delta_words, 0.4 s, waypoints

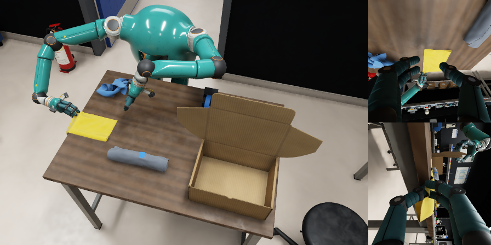R -540 1185 940, 91 4 -41, 3 -100 -2, 0, tips 0 -8 144, 12 -1 141, -12 0 142. L -247 1028 869, -43 90 -2, -20 -12 -97, 39, tips 0 29 146, 12 -28 147, -12 -27 147. Base. Camera 1184, 1 80 60, 100 -1 0

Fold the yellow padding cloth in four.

R left 2 up 16 tipaway 2 tipleft 4t500522487i500492496m500491496 L right 6 away 1 tipleft 1 close 1t500499500i500501500m500499500 B500500500
